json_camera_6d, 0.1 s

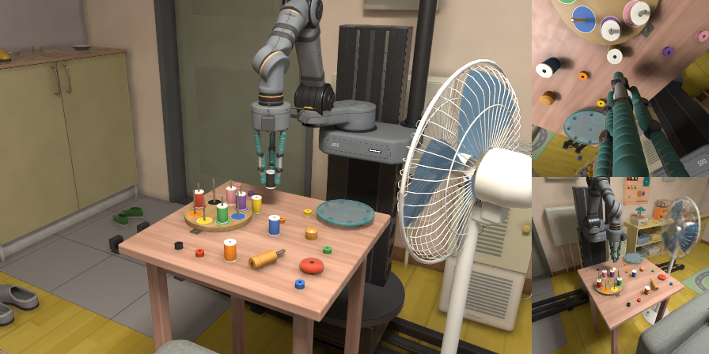R 13 0 1259, 0 94 35, -79 -21 57, 27. Base. Camera 550, 0 -93 -36
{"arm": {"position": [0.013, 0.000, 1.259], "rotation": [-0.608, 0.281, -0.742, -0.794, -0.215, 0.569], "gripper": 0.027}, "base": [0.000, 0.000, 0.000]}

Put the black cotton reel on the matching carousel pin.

{"arm": {"position": [-0.034, -0.020, 1.256], "rotation": [-0.711, 0.252, -0.657, -0.704, -0.255, 0.663], "gripper": 0.022}, "base": [0.000, 0.000, 0.000]}
